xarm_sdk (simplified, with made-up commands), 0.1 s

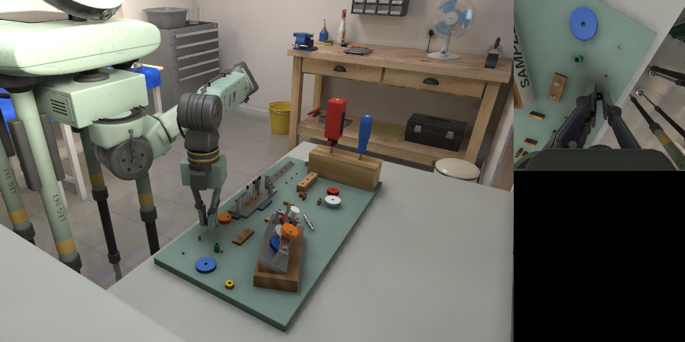R 496 -12 909, 0 0 -100, -91 -41 0, 8. Base. Camera 941 -519 1384, -47 75 -47, 84 54 1
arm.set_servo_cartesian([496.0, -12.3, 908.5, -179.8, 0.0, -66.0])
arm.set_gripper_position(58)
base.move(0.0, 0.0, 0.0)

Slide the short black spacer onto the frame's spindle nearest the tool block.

arm.set_servo_cartesian([498.5, 20.3, 936.9, -180.0, 0.1, -63.3])
arm.set_gripper_position(2)
base.move(-0.1, 0.0, 0.0)
